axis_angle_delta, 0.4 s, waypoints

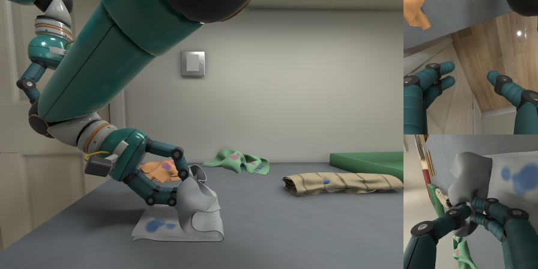R 460 29 49, 1 -86 -50, 0 50 -87, 0, tips 0 -8 142, 12 8 145, -12 8 145. L 558 316 186, 1 0 -100, -94 34 -1, 45, tips 0 32 145, 12 -30 147, -12 -30 146. Base. Head 0 5. Camera 183 0 162, 100 0 -9, 0 -100 0

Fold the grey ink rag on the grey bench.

right position: -0.2 0.0 -0.1; rotation: 0.84 -0.24 0.48 0.1; thumb: 0.0 1.4 -0.7; index: 0.0 -1.2 -0.6; middle: 0.0 -1.2 -0.5
left position: 0.0 0.0 0.0; gripper: 4.6; thumb: 0.0 0.0 0.0; index: 0.0 0.0 0.0; middle: 0.0 0.0 0.0
base: 0.0 0.0 0.0
